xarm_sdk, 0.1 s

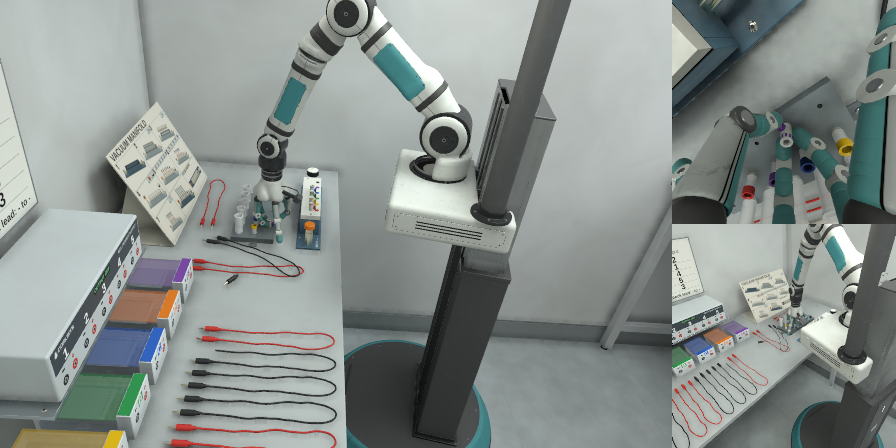R 508 -37 35, 0 0 -100, 98 21 0, 16, tips 0 -16 147, 109 -36 132, 9 13 147, -9 13 147, -109 -35 133. Base. Camera 143 1178 843, 12 -84 -53, -98 -19 9
arm.set_servo_cartesian([507.6, -37.0, 35.4, 179.9, 0.0, 101.8])
arm.set_gripper_position(84)
arm.move_thumb(0.0, -16.0, 146.9)
arm.move_index(109.5, -35.6, 132.3)
arm.move_middle(9.4, 12.6, 147.3)
arm.move_ring(-9.4, 12.5, 147.1)
arm.move_little(-108.6, -35.2, 133.1)
base.move(0.0, 0.0, 0.0)

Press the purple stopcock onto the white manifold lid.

arm.set_servo_cartesian([507.5, -37.6, 44.7, 179.9, 0.0, 101.8])
arm.set_gripper_position(3)
arm.move_thumb(0.0, 9.7, 128.4)
arm.move_index(105.9, -34.1, 135.4)
arm.move_middle(-5.2, -7.0, 130.8)
arm.move_ring(4.2, -6.1, 131.6)
arm.move_little(-105.7, -34.8, 135.5)
base.move(0.1, -0.1, 0.0)
